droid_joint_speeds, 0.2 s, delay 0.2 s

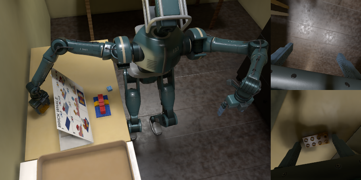R joints 65 110 -123 68 -52 45 72, 58 -727 22, 0 0 -100, -73 68 0, 78. L joints 120 46 -104 92 110 -97 44, 477 246 351, 0 0 -100, 0 100 0, 110. Torso joints 352. Base. Camera 929 -372 1292, -57 16 -81, 22 98 4

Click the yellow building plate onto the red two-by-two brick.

[-0.06, 0.00, 0.04, 0.04, -0.05, -0.04, 0.06, 0.76, 0.00, 0.00, 0.00, 0.00, 0.00, 0.00, 0.00, 0.00, 0.000, 0.000, 0.000, 0.00]
